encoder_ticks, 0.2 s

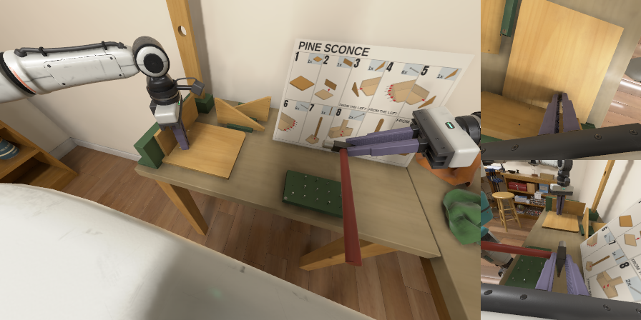R joints 65 55 -59 87 -49 74 -70, 489 -141 121, -5 87 -50, 100 6 0, 21. L joints 97 66 -98 109 92 -88 -18, 426 326 24, 0 0 -100, -87 -49 0, 8. Torso joints 293. Base. Head 20 52. Camera 141 26 415, 58 21 -79, 34 -94 0
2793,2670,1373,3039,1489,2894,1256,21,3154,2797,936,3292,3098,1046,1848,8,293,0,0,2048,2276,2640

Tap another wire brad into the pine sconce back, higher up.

2794,2669,1372,3036,1492,2897,1259,0,3154,2797,936,3292,3098,1046,1848,0,293,0,0,2048,2275,2640
